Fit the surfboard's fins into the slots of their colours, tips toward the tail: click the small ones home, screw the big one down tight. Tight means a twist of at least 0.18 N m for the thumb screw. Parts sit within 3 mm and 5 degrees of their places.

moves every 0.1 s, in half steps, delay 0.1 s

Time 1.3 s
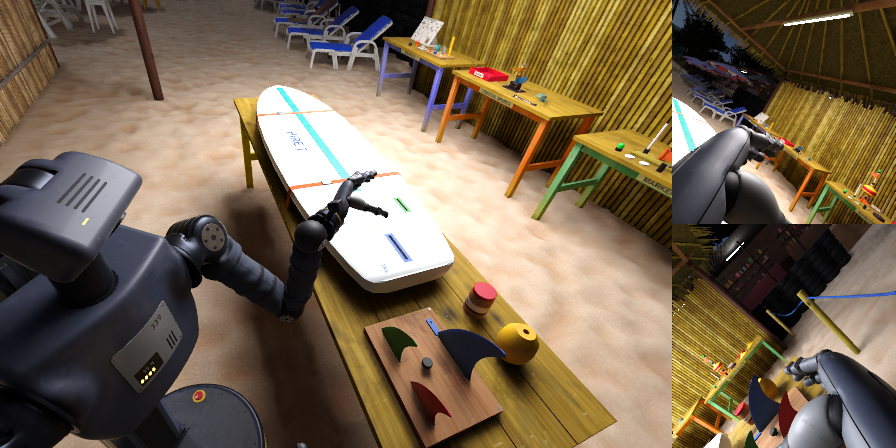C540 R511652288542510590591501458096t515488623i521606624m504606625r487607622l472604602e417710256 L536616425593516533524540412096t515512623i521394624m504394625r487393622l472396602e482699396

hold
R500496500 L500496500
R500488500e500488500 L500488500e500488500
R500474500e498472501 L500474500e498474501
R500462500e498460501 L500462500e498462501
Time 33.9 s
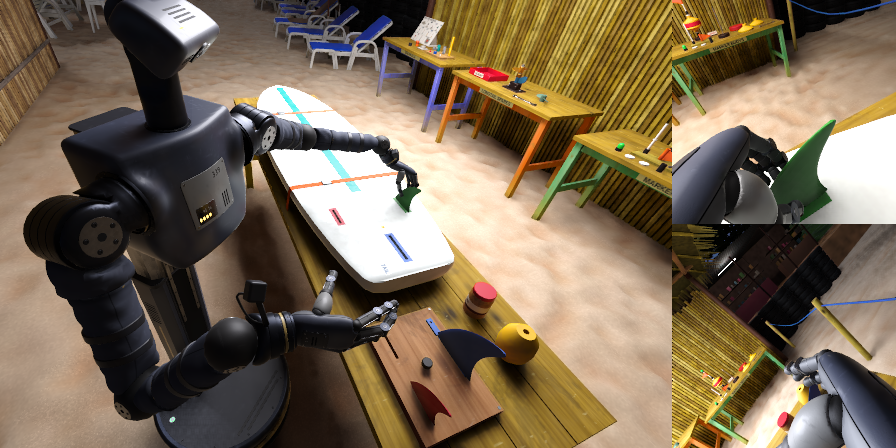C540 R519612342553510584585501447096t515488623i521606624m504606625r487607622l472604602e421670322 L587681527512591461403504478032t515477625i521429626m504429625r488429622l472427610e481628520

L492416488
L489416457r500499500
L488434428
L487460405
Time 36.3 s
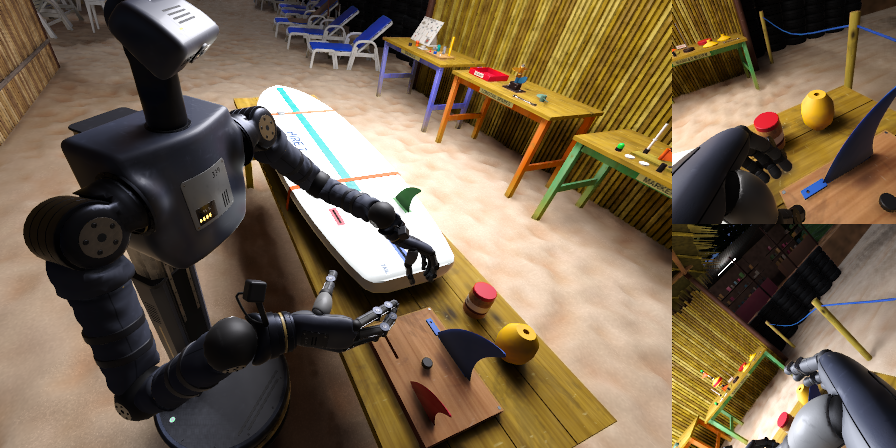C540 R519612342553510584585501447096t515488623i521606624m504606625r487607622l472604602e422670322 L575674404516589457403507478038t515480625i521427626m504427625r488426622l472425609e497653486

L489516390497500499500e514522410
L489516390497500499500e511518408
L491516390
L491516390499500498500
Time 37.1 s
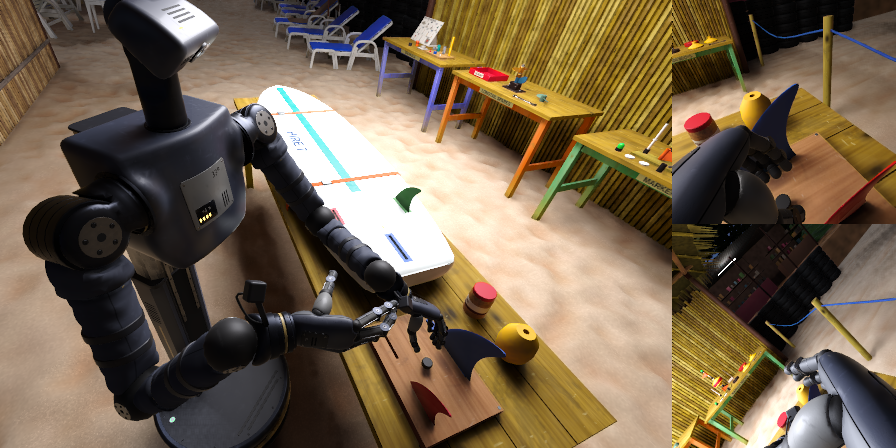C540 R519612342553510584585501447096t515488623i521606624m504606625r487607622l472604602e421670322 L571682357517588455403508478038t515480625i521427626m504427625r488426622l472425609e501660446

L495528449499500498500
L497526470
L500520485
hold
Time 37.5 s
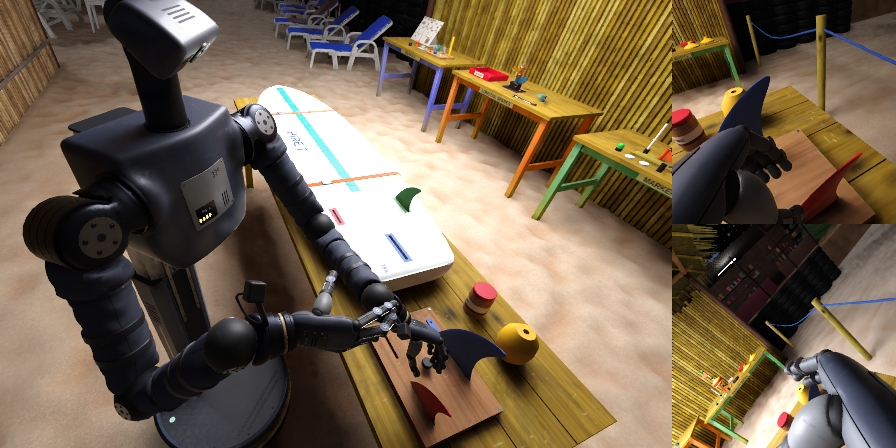C540 R519612342553510584585501447096t515488623i521606624m504606625r487607622l472604602e422670322 L570688347518588455403509478038t515480625i521427626m504427625r488426622l472425609e500659435

L500502500
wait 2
L502516493t500494500i500506500m500505500r500508500l500505500
L507534483r500510500
L511548476t500494500i500506500m500505500r500505500l500505500
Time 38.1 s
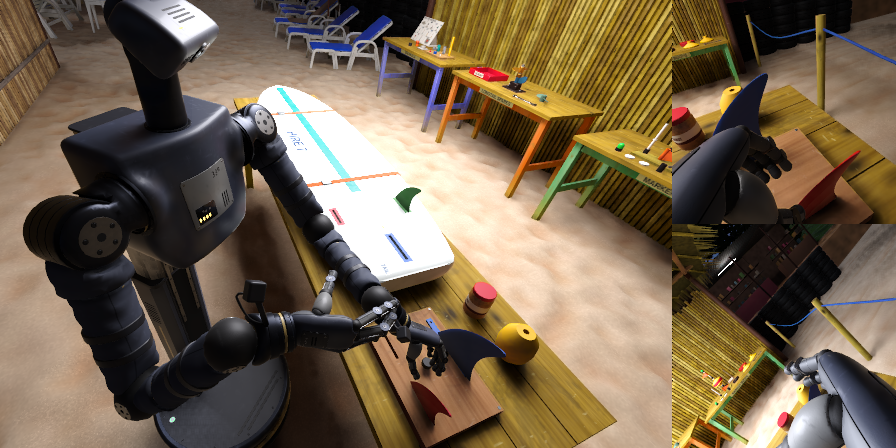C540 R519612342553510584585501447096t515488623i521606624m504606625r487607622l472604602e422670322 L570690346518588455403509478035t515479625i521428626m504428625r488428622l472426609e500659434

L510556472t500495500i500505500m500505500r500504500l501505500
L507556477t500498500i500502500m500502500l501505500
L505550484t501491497i500506498m500502499
L504538492t500498500i500502500m500502500l500501500
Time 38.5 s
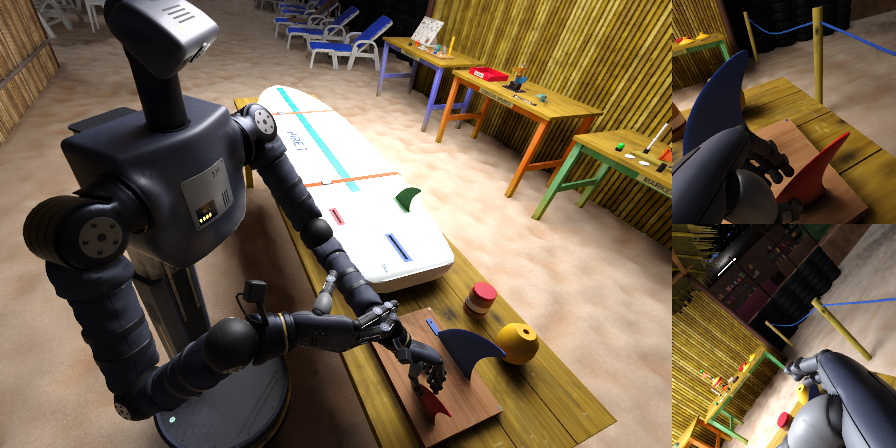C540 R519612342553510584585501447096t515488623i521606624m504606625r487607622l472604602e422670322 L572701341518588455403509479022t515472625i521435626m504434625r488435622l473433609e498657427

L502526499t500492498i500505499m500502500
L500512500t501487496i499508498m500504499
Lt500502501i500498500m500501500
hold
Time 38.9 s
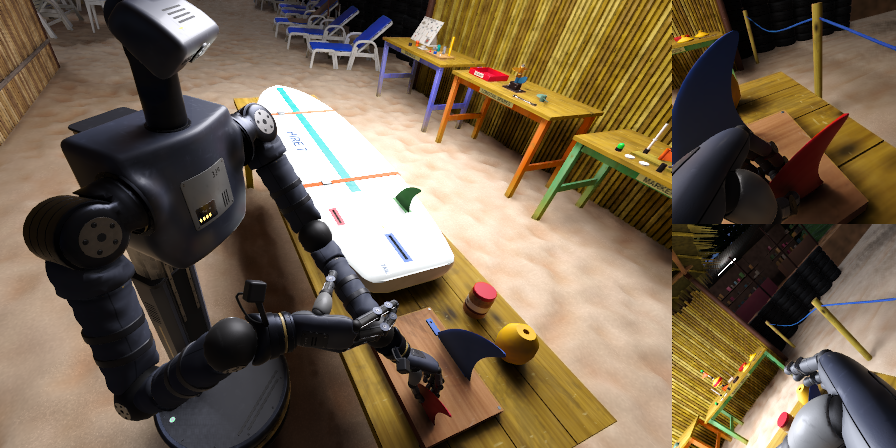C540 R519612342553510584585501447096t515488623i521606624m504606625r487607622l472604602e422670322 L573707340518588455403509478009t516463622i521441624m504437625r488436622l473434609e498657425

Lt499510503
Lt499504501
Lt500495500i500504500m500504500r500505500l500505500
hold
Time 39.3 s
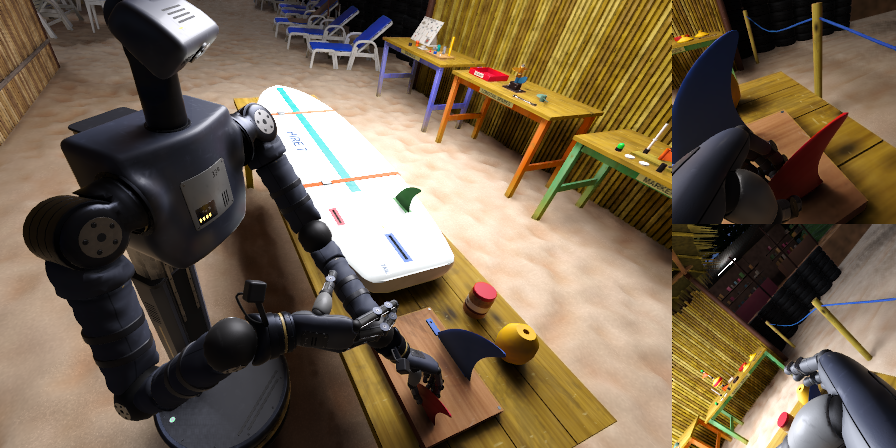C540 R519612342553510584585501447096t515488623i521606624m504606625r487607622l472604602e422670322 L573707340518588455403509478018t515470625i521437625m504437625r488436622l473434609e498657425

Lt500494499i500504500m500504500r500505500l500506500
Lt500495500i500504500m500504500r500505500l500506500
Lt500496500i500504500m500504500r500505500l500506500
Lt500496500i500504500m500505500r500505500l500506500
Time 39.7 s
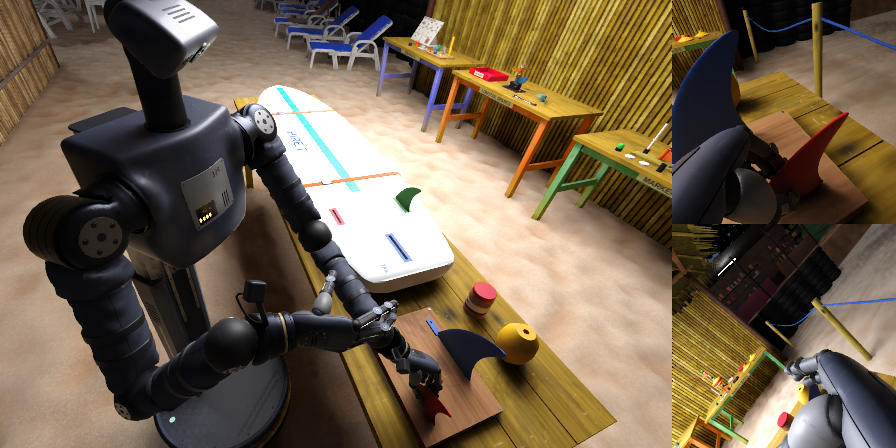C540 R519612342553510584585501447096t515488623i521606624m504606625r487607622l472604602e422670322 L573707340518588455403509478006t515463624i521441625m504442625r488442622l472441610e498657425

Lt500501500i500499500m500505500r500505500
Lt500495498i500502499m500500499r500503500
Lt501489496i499505498m500501498
Lt501482494i499508497m500502498r500502499
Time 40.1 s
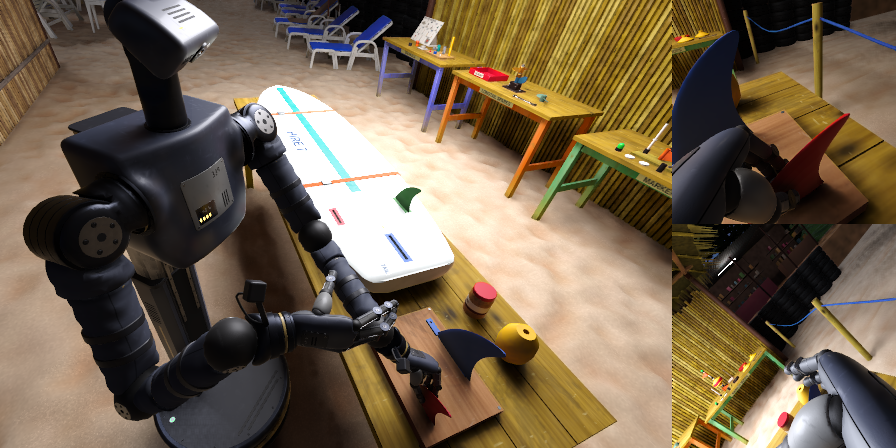C540 R519612342553510584585501447096t515488623i521606624m504606625r487607622l472604602e422670322 L573707340518588455403509478004t515463625i521443625m504445626r488448622l472447610e498657425

Lt501484494i499508497r500503499
Li500508497
Lm501504498
Lt501486495
hold
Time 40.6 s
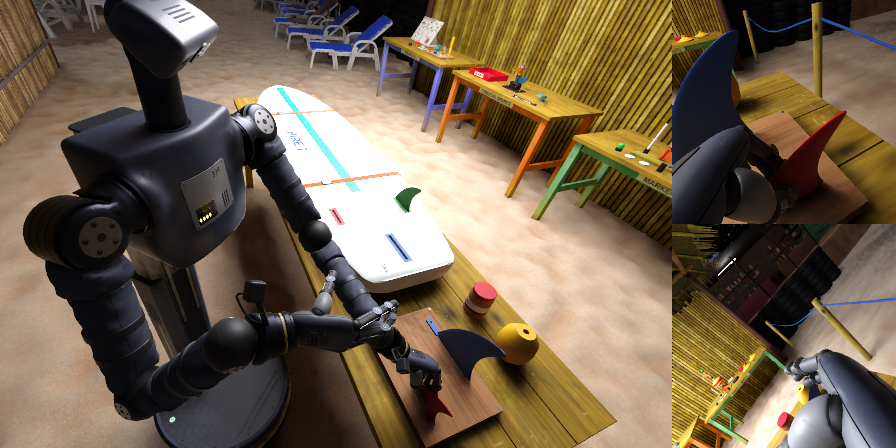C540 R519612342553510584585501447096t515488623i521606624m504606625r487607622l472604602e422670322 L573707340518588455403509478001t515460624i521443625m504444625r487448622l472447610e498657425

L500496500
L500486500
L500472500e509498510
L498456501e512496513
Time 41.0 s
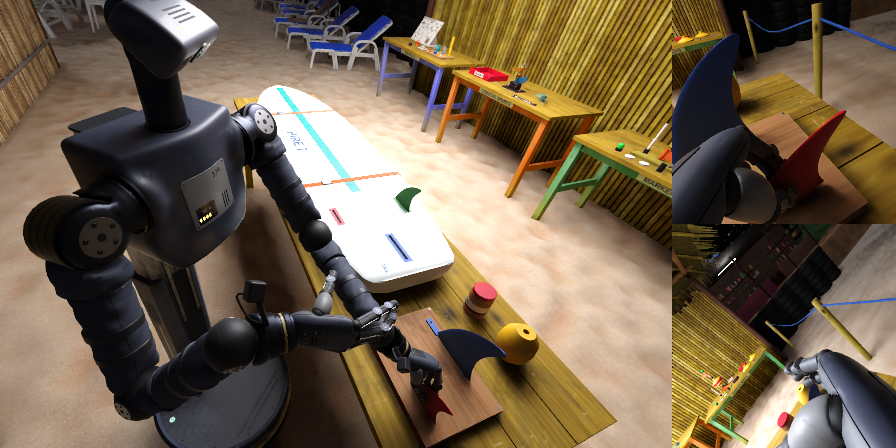C540 R519612342553510584585501447096t515488623i521606624m504606625r487607622l472604602e422670322 L573705340518588455403509478001t515461624i521443625m504445625r487448622l472447610e498657425

L499438503
L500420508
L499410517
L497404532
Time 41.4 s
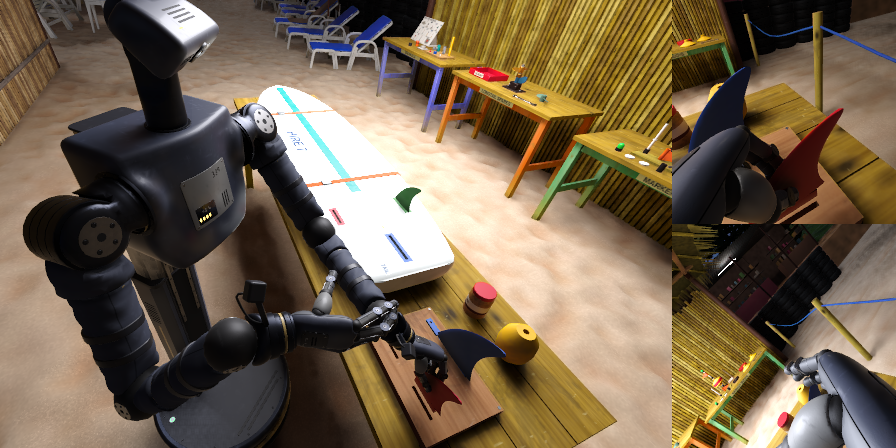C540 R519612342553510584585501447096t515488623i521606624m504606625r487607622l472604602e421670322 L572691341518587455403509478001t516460624i521443625m504445625r487448622l472447610e500656428

L497408549e520498544
L497420570501500502500e526496563
L496436587e524496576
L495458598501500504500e512502584
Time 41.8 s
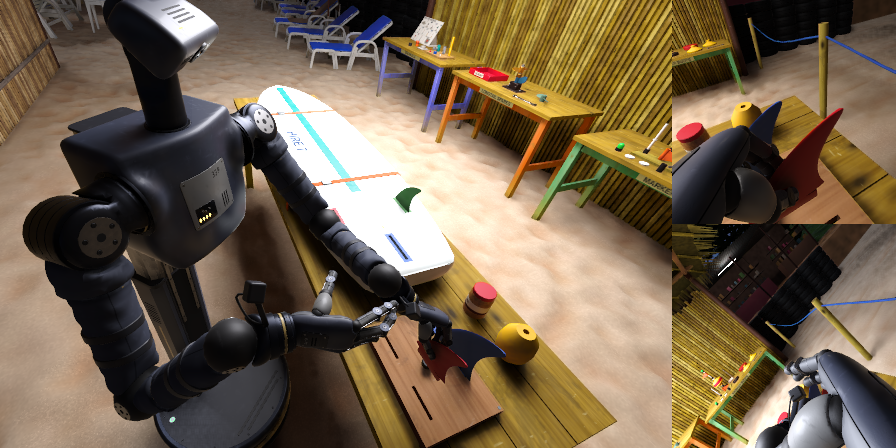C540 R519612342553510584585501447096t515488623i521606624m504606625r487607622l472604602e421670322 L572673353518588455403508478001t516460624i521443625m504445625r487448622l472447610e504656437

L495474604501500504500e501504590
L494488609501500504500
L495496611501500504500
L493500611504500505500
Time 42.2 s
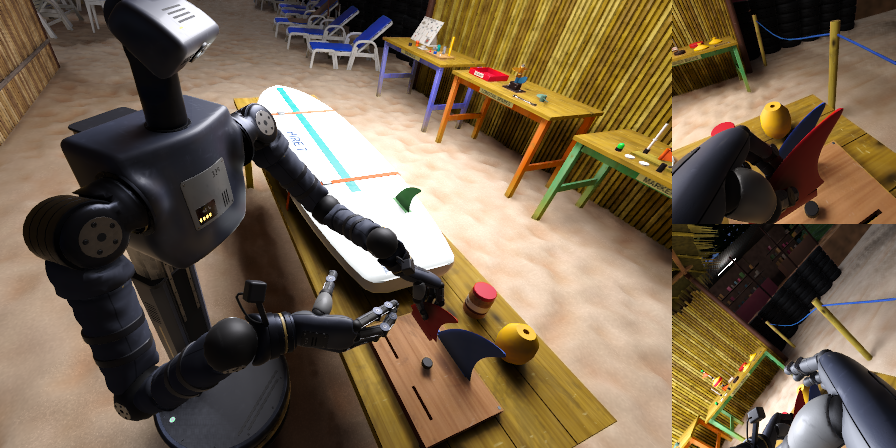C540 R519612342553510584585501447096t515488623i521606624m504606625r487607622l472604602e421670322 L570668375516588456403506478001t516460624i521443625m504445625r487448622l472447610e505657456

L493500611t500486495i499509497m500503499r501503498
L492500609501500504500e477482601
L490500608501500504500e476474604
L488498609501500504500
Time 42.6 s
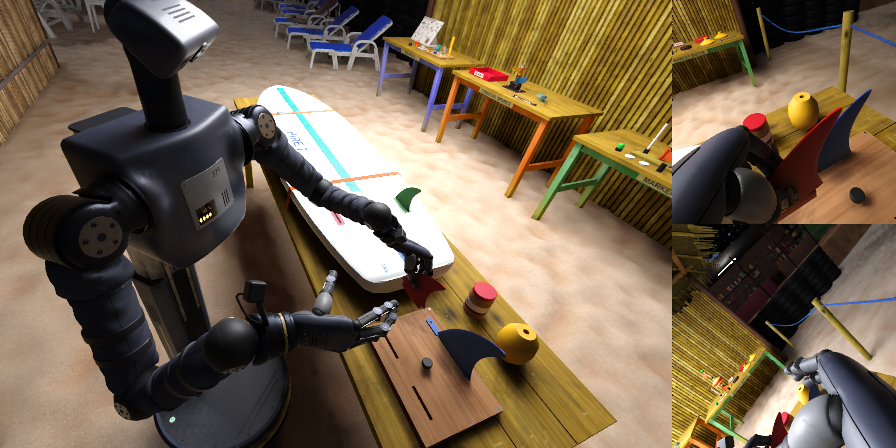C540 R519612342553510584585501447096t515488623i521606624m504606625r487607622l472604602e421670322 L569668399513589457402504478001t516460624i521443625m504445625r488449621l472447610e500655477

L483500608501500504500
L476498606503500503500
L470498606503500503500
L466500605501500504500
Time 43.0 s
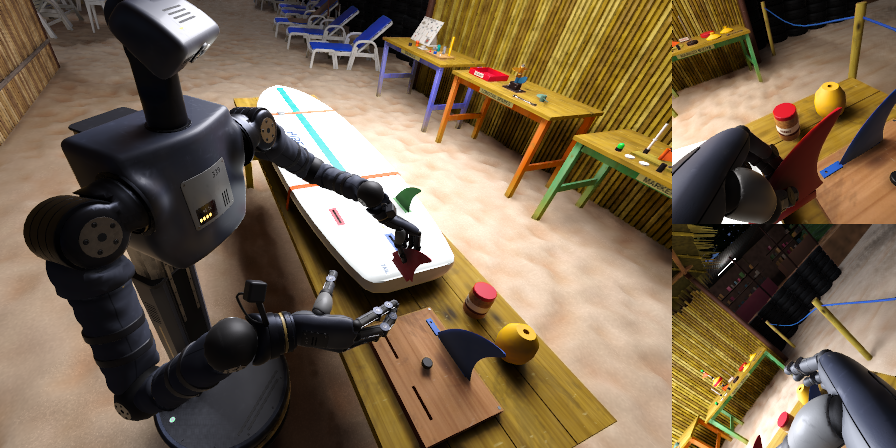C540 R519612342553510584585501447096t515488623i521606624m504606625r487607622l472604602e422670322 L564668422511590458402502478001t516460624i521443625m504445625r488449621l472447610e492648499

L463500602501500504500
L457498597501500504500e423442574
L452498595501500504500e402478547
L446500594503500503500e389492533
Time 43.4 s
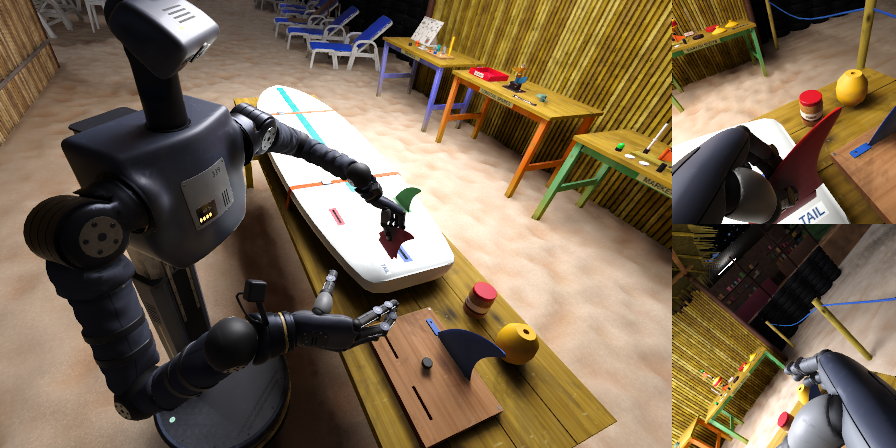C540 R519612342553510584585501447096t515488623i521606624m504606625r487607622l472604602e422670322 L556667444509591459402500479001t516460624i521443625m504445625r488449621l472447610e477634519

L442502596503500503500
L440502596504500505500t499486495r500502499
L439500594
L441500594503498503500e387504487
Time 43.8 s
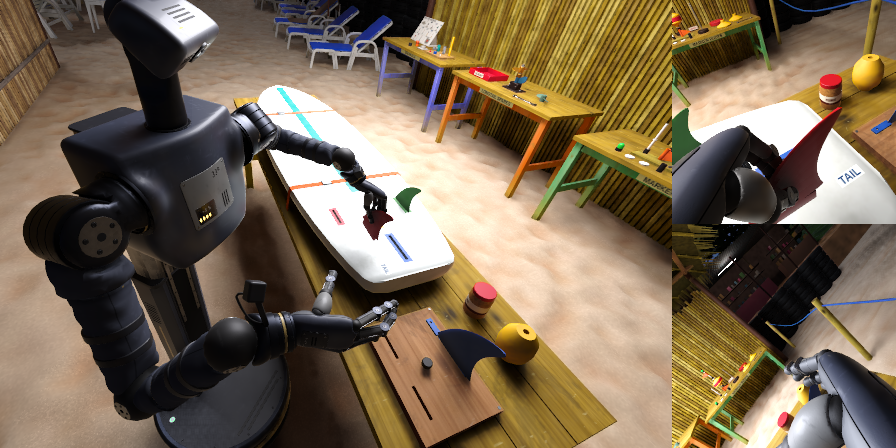C540 R519612342553510584585501447096t515488623i521606624m504606625r487607622l472604602e421670322 L543667464506592460402498479001t516460624i521443625m504445625r487449621l472447610e453632524

L441500594503498503500e390530463
L441502592501500504500e402544447
L440506590501500504500e418548440
L443512585501500504500e437538444
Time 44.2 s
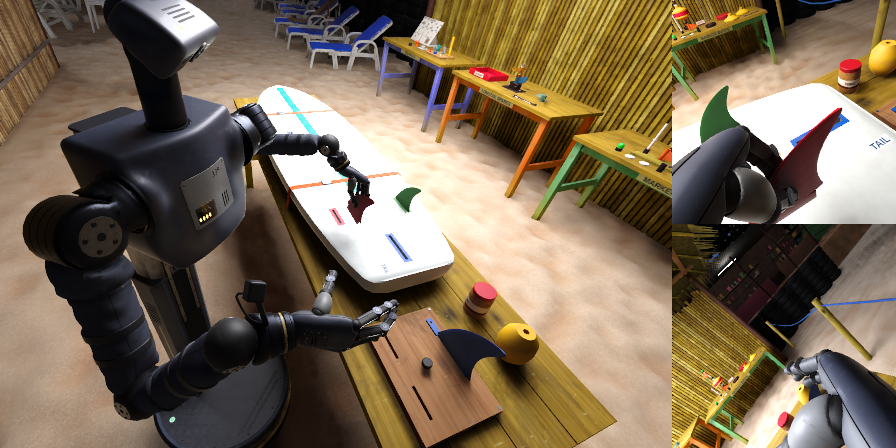C540 R519612342553510584585501447096t515488623i521606624m504606625r487607622l472604602e421670322 L531667484505592461403496478001t515460624i521443625m504445625r487449621l472447610e430636518

L449518577501500504500e453530452
L459526563e464516465
L471530547503500501500e475504481
L482528529e484500488
